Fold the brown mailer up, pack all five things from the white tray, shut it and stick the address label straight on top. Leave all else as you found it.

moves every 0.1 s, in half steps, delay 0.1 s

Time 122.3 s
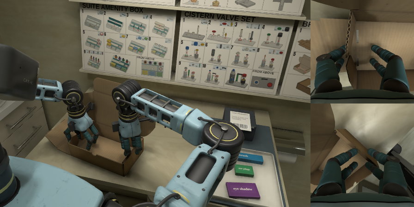C533 R487653411501600503533503406021t519482631i519519631m481515630r481481631e545602359 L442667433506600505591496459048t519528631i519463631m481446630r481527631e376587395

Rt497490503m500521504 Li500502500m500509501
Rm500522504 L506494499503502500500i500502500
Rm500523504 L507488500504502498500i500502500
Rt497489502m500524504 L506478502508500496500
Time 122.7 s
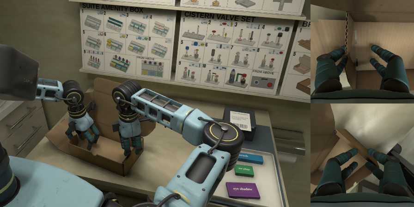C533 R487653411501600503533503406021t519482631i519519631m481515630r481481631e545602359 L443667433507600505591496458047t519528631i519464631m481456631r481527631e376587395

Rm500525504 L503472502511500495500i500502500
Rt497488502m500526504 L502478501m500503500
Rm500527504 Li500501500m500505500
Rt498489503m500528504 Lm500505500
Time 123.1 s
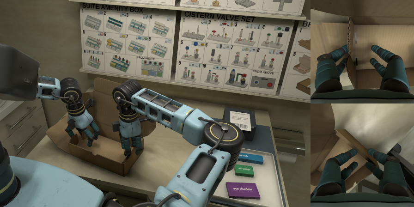C533 R487653411501600503533502406022t518481631i519519631m481515630r481481631e545602359 L443663434509599511590496458046t519528631i519465631m481458631r481527631e374585394

Rt499489503m500529504 Li500499500m500504500
Rt502503500m500514501 Li500502500m500505500
Rt502508498m500511501 Li500505500m500507500
Rt502508498i500496499m500509501 Li500507500m500509500
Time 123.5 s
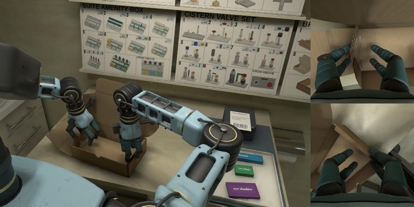C533 R487656411500600500534500406035t517472633i519523632m481528633r481481631e544603359 L444662434509599511590496457046t519528631i519466631m481463631r481527631e374585394

Ri500495499m500507501 L501498498
Ri500494499m500506500 L502498497
Rt500501500m500505501 Li500503500
Ri500494499m500503500
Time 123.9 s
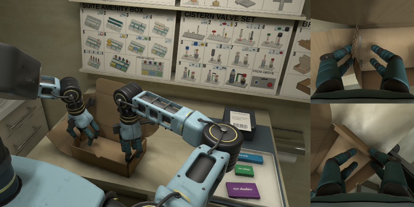C533 R487656410500600500534500406026t519479631i519522631m481527633r481481631e544603359 L444662434509599511590496457041t519528631i519471631m481471631r481527631e374585394

Ri500494499m500502500
Ri500494499m500501500
Ri500494499m500501500
Rm500499500 Li500502499
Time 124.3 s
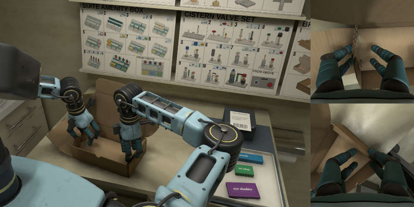C533 R487656410500600500534500406024t519480631i519521631m481526632r481481631e544603359 L444662434509599511590496458039t519528631i519472631m481471631r481527631e374585394

Ri500494499m500499500 L497498500
Rm500498500 L490496503500498500500
Rm500498500 L484494505500496500500i500501500
L478492506500494500500i500499500
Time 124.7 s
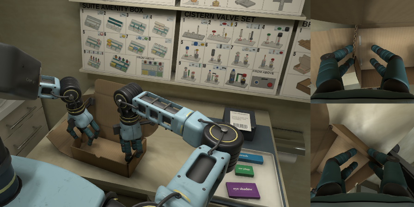C533 R487656410500600500534500406022t519480631i519519631m481523632r481481631e544603359 L443662434509599511591496458038t519528631i519473631m481472631r481527631e373584394

Rm500499500 L477488508500494500500t500509500i500490500m500491500r500510500
L477480508
R500492497t500494500i500505499m500506500r500494500 L478466506500496500500r500508500
R501476498i500507499m500508500 L480450508i500496500e488478489
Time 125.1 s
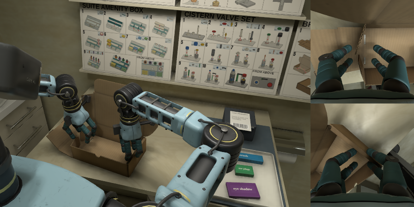C533 R487657410500600500534500406021t519480631i519517631m481520631r481481631e545603359 L440660436509599511592496461051t519534631i519467631m481466631r481534631e370584393

R498462499500502500500t500493500i500510500m500511500r500492500 L479444505t500508500i500491500m500492500r500508500
R494454501500506500500t500490500i500515500m500514500r500489500 L478452504500500500500t500513500i500486500m500487500r500513500
R490460503500518500500i500511501m500508500 L476468502500502497500
R486474509500534500500 L474486506499502494500
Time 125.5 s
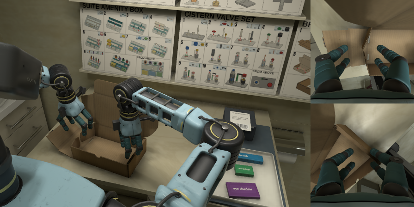C533 R487651410500600500533500406040t519471632i519527631m481530631r481472631e544601359 L436651437509599511592496462069t519543631i519458631m481458631r481542631e367580391

R481488513500546500500 L473494507499502494500i500497500
R478496516500554500500 L471500506499500494500
R478498516500556500500 L472500504499500494500
R479500515500558500500 L472500504500500493500
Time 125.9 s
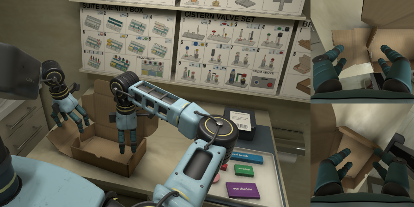C533 R484648413500600500510500400052t519466631i519534631m481534631r481467631e541600361 L431650438513599511592493461082t519549631i519451631m481451631r481549631e362581389

R479504512500558500500 L472500504500500493500
R479508512501556498500 L472502504500502493500
R479522512501548498500 L472502504499502494500
R476552512502530501500 L472502504499502494500
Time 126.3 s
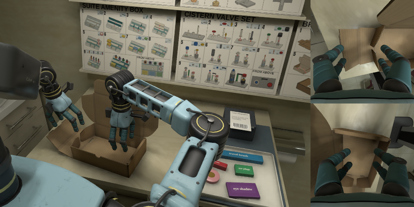C533 R480649416500600499475499403052t519466631i519534631m481534631r481466631e537600364 L426650439517598511591489460082t519549631i519451631m481451631r481549631e357583387

R476578512502514501500 L472500504499500494500
R479592509 L472500504497500493500
R484588505 L475500504499500494500
R492574501 L484500501
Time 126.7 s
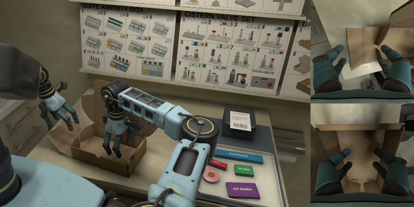C533 R476660418500600499462500408052t519466631i519534631m481534631r481466631e532605366 L421650441521597510590485460082t519549631i519451631m481451631r481549631e353585385

R498554499
L500498497
R502518497m500499500
hold
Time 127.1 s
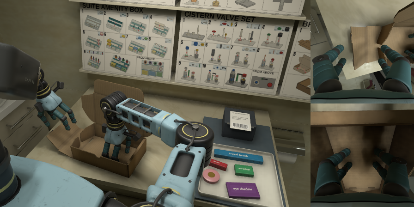C533 R475669419500600500462500408052t519466631i519533631m481534631r481466631e531609366 L419650441522597510590483460082t519549631i519451631m481451631r481549631e351586384

hold
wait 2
Ri500501500
L503500502
Ri500502501 L505500504
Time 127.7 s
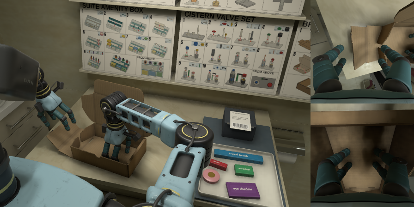C533 R475669419500600500462500408052t519466631i519534631m481534631r481466631e531609366 L419650441522597510590483460082t519549631i519451631m481451631r481549631e351586384

Rr500499500
hold
hold
L502530501495502496500t500502500i500499500m500498500r500502500
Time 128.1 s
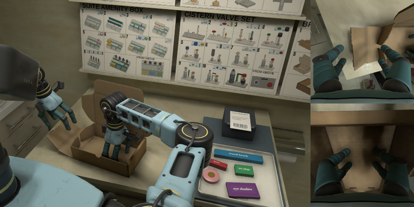C533 R475669419500600500462500408052t519466631i519534631m481534631r481466631e531609366 L420650441522597510590483460082t519549631i519451631m481451631r481549631e352586385

Rt500501500 L502558504492502494500t500503500i500497500m500497500r500503500
L506574502491502491500
L513566499493500493500e512524514
Ri500502501 L523544492499500494500e512512511
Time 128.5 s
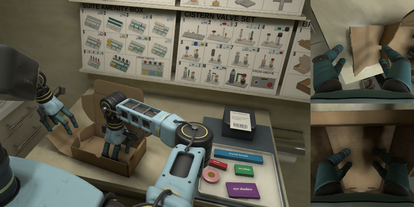C533 R475669419500600500462500408052t519466631i519534631m481534631r481466631e531609366 L420658442525597506589479460087t519551631i519449631m481449631r481551631e353590386

L532520486t500494500i500507500m500506500r500494500e514498508
Re500502500 L540506482504500498500t500488500i500513500m500512500r500488500
Rm500499501 L539500484504500498500t500488500r500488500
L531500488502500497500t500488500i500512500m500511500r500488500
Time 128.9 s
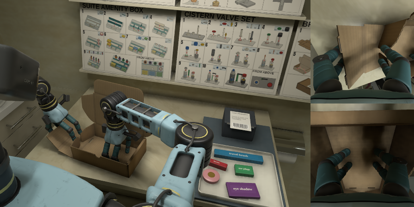C533 R475669419500600500462500408052t519466631i519534631m481534631r481466631e531609366 L425664440528596505589477460076t519546631i519454631m481453631r481547631e355590388

Rr500498501 L520500492501502496500t500490500i500511500m500512500r500489500
L512500494500502493500t500490499i500517498m500517498r500483498
Ri500503501 L509500494500502493500t500481495i500533491m500533491r500467491
L508500496500502493500t500476492i500539485m500539485r500462485
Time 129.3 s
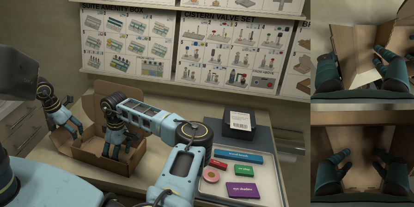C533 R475669419500600500462500408052t519466631i519534631m481534631r481466631e531608366 L429664438530595506588475459048t519532631i519467631m481467631r481532631e356590388

L510500497497502493500t500505502i500493502m500492502r500509502
L510500497497502493500t500514504i500480505m500478506r500522506
L510504497i500476505m500474506r500525506
L506500499500500497500i500489502m500488502r500511502
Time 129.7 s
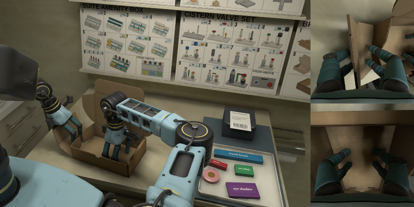C533 R475669419500600500462500408052t519466631i519534631m481534631r481466631e531608366 L430663437534594505586471458032t519525630i519477630m481479629r481522630e355591388

Lt500503500i500499500m500497500r500503500
hold
R503500500500500500500 Lr500499500
Rm500499500r500497500
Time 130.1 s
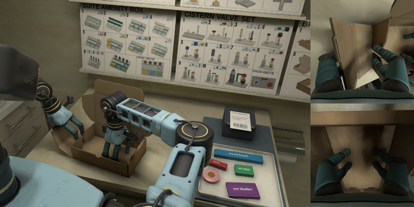C533 R475669419500600500462500408052t519466631i519534631m481534631r481466631e531608366 L431663437535593505586470459048t519531631i519467631m481468631r481532631e355591388

hold
hold
Rt500499500r500499500 Lt500500501
R501504496r500501500
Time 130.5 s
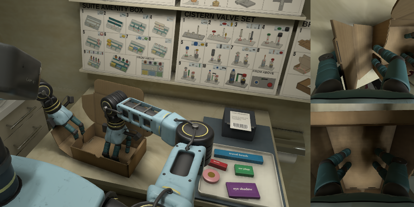C533 R475669419500600500462500408052t519467631i519535632m481534631r481464631e531608366 L431664438535593505586470459047t519532631i519468631m481468631r481531631e354591388

R501512496i500501500m500501500r500502500 L501500496
R500518493 L502500494501502498500
R500520493 L503500492500502497500
Rm500501500 L506500495499502494500t499500499
Rr500503500 L508500496499500494500
